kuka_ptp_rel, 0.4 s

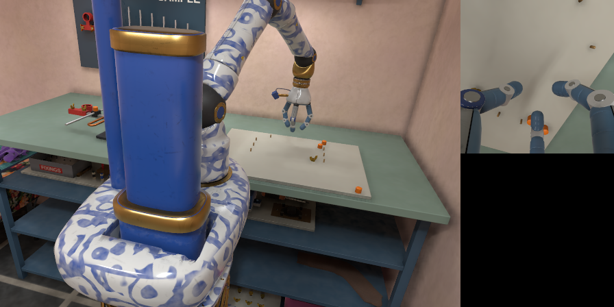R joints 20 40 -5 87 4 55 -19, 539 -205 96, -1 1 -100, 99 -12 -2, 43, tips 0 -30 146, 26 15 146, -26 15 147. Torso joints 532. Base. Camera -657 -234 500, 89 20 -41, 24 -97 6

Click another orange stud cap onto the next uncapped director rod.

PTP_REL {A1 6.58, A2 11.97, A3 -2.05, A4 -18.90, A5 2.85, A6 7.34, A7 2.56}
